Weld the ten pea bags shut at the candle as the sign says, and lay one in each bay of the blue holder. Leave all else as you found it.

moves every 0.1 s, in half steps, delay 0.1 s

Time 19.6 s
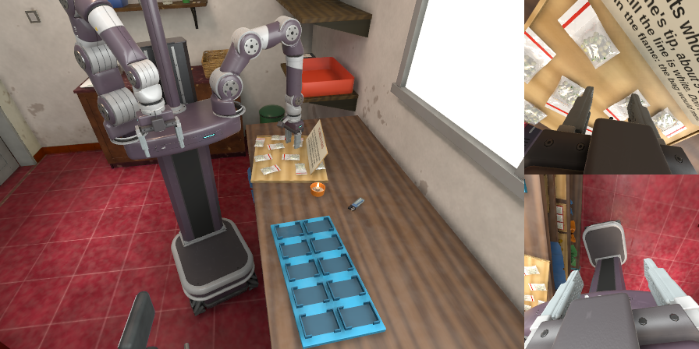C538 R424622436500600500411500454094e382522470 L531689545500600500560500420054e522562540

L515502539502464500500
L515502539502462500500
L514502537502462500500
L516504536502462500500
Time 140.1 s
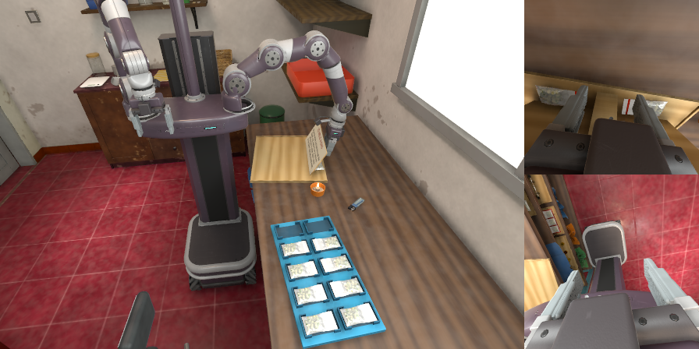C538 R409622463500600500401500488094e382520509 L569690532478598501495500400070e548573529

hold
L488504501501500506484
L478508505502500514500
L470510505501500522500
L470510505501500524500
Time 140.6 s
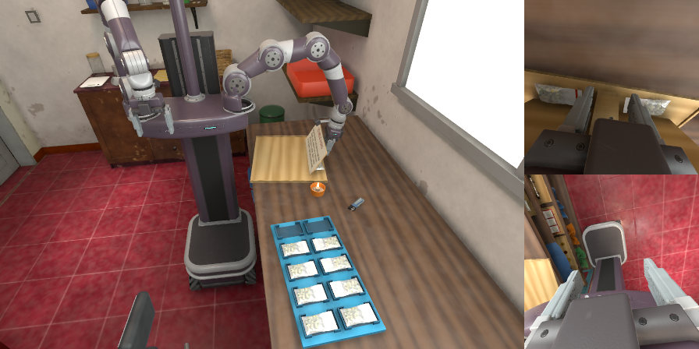C538 R409622463500600500401500489094e382520509 L567691533474596501495500400054e548575529

L472510503501500522500
L478506501502500518500
L488502499501500510500
hold
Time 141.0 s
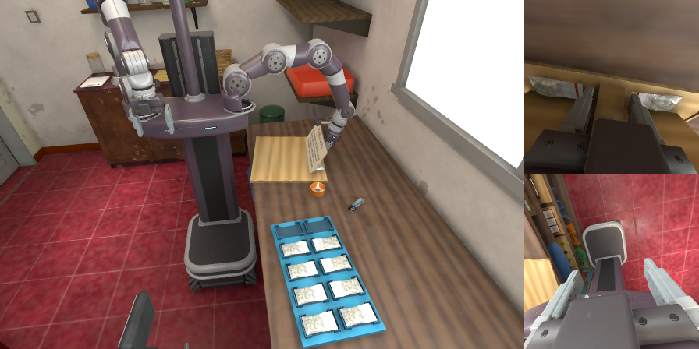C538 R409622463500600500401500488094e382520509 L561693534459591502495500400054e550581529

hold
L498498500500500500486
hold
hold
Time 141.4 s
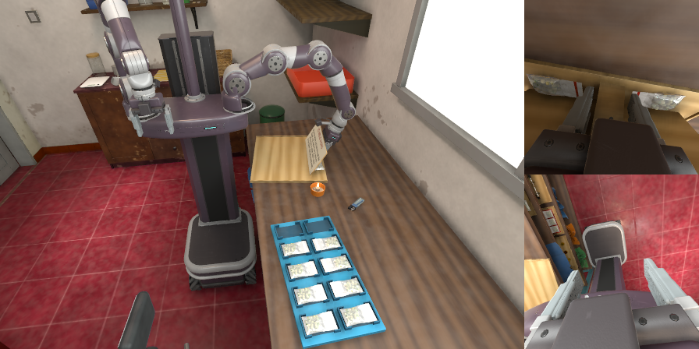C538 R409622463500600500401500489094e382520509 L561693534457590502495500400046e550581529

hold
hold
L498506500
L498514500
L498518498
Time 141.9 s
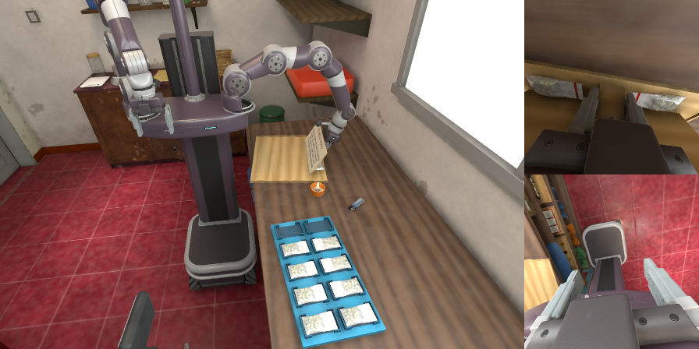C538 R409622463500600500401500488094e382520509 L561695534457590502495500400040e551582529

L498516498
L498510498
L498506500500500500530
hold
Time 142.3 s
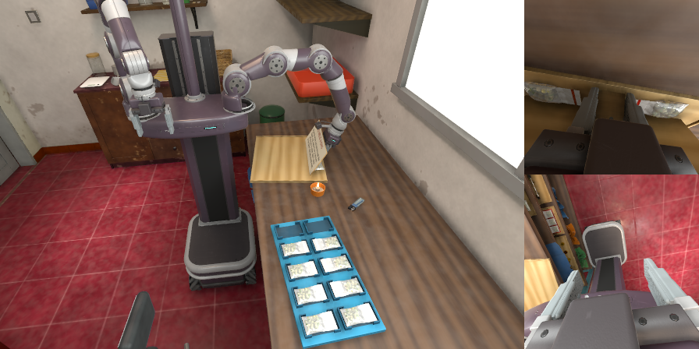C538 R409622463500600500401500488094e382520509 L561697534457590502495500400041e551585529

hold
L498498498
L498496498
L504492500499500494500
L510488499499500490500
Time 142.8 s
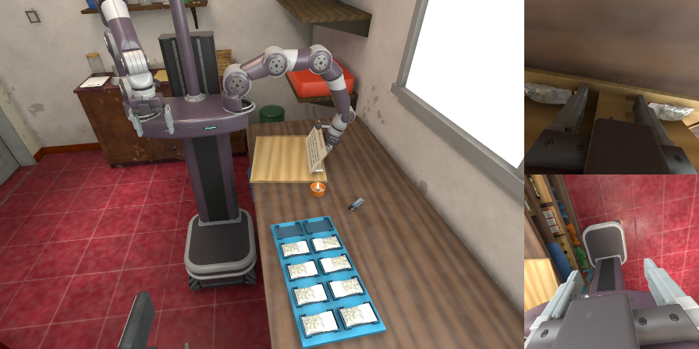C538 R409622463500600500401500489094e382520509 L561697534457590502495500400071e551585529

L518482498500500484500
L522478497499500478500
L525476491499500478500
L520480486500500482500
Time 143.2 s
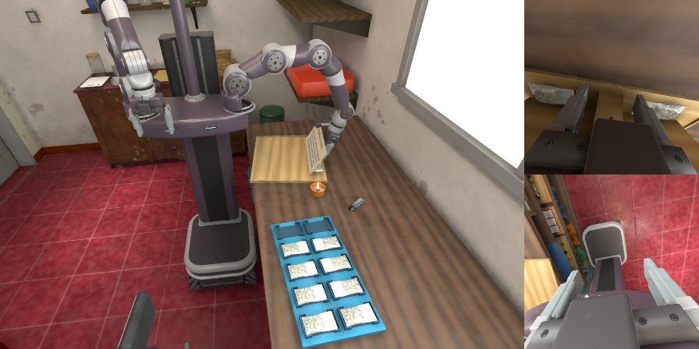C538 R409622463500600500401500489094e382520509 L565694533467595501495500400071e550579529

L511488487499500490500
hold
hold
hold
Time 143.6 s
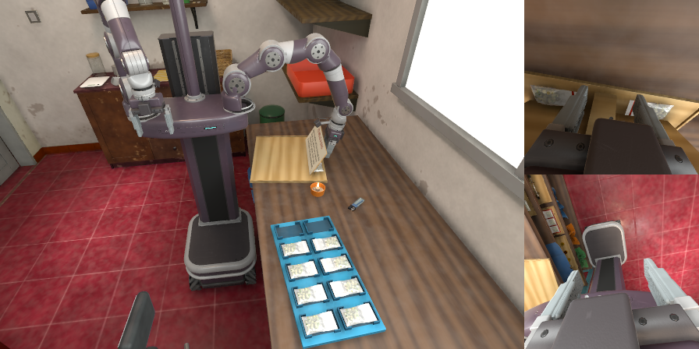C538 R409622463500600500401500488094e382520509 L568692531475597501495500400071e548575528

hold
L495498478500498500524
L495496454500496502500
L494496434500494502500
L491496425500492504500
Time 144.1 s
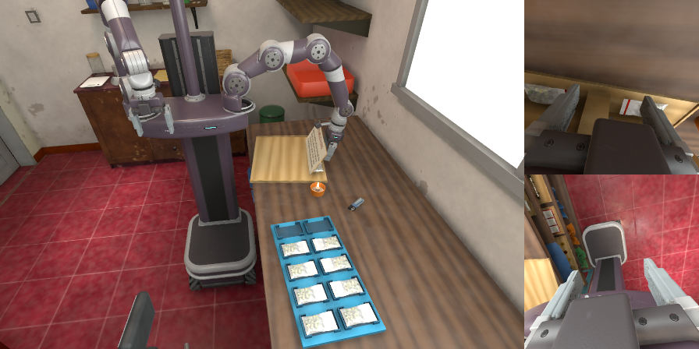C538 R409622463500600499401500489094e382520509 L567692527475597501496500400094e548575525

L482502430499494510500
L475508444500496516500
L472516469498498516500
L473520489498498514500
